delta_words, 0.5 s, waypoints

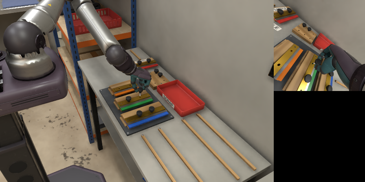R 16 618 822, 0 100 0, 89 0 46, 11, tips 15 28 124, 15 64 125, 6 45 63, -10 42 56, -22 42 51. Base. Camera 1552, 0 61 79, 100 0 0

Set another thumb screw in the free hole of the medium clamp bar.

R down 12 away 1 tipaway 0 close 11t501511497i502490497m500500500r500499501l501498502 B500500500
